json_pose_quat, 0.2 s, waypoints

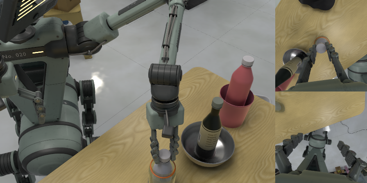R 481 10 1053, 0 0 -100, 0 -100 0, 116. L 545 362 909, 21 -1 -98, 0 -100 1, 32. Camera 968 192 1573, -71 16 -69, 22 97 0
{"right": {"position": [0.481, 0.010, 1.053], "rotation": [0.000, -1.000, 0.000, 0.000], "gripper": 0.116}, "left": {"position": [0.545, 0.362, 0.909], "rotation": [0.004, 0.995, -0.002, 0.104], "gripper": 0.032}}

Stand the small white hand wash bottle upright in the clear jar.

{"left": {"position": [0.544, 0.362, 0.898], "rotation": [0.004, 0.995, -0.002, 0.105], "gripper": 0.023}}
